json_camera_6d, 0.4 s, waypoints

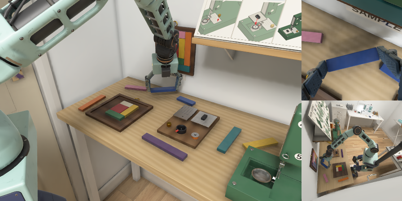R 54 -58 963, 1 56 83, 100 -8 4, 111. Base. Camera 1248, -3 -86 -51
{"arm": {"position": [0.054, -0.058, 0.963], "rotation": [-0.087, -0.824, 0.559, 0.996, -0.075, 0.044], "gripper": 0.111}, "base": [0.000, 0.000, 0.000]}

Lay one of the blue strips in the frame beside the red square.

{"arm": {"position": [-0.055, -0.051, 0.917], "rotation": [-0.452, -0.737, 0.502, 0.879, -0.270, 0.394], "gripper": 0.105}, "base": [0.000, 0.000, 0.000]}
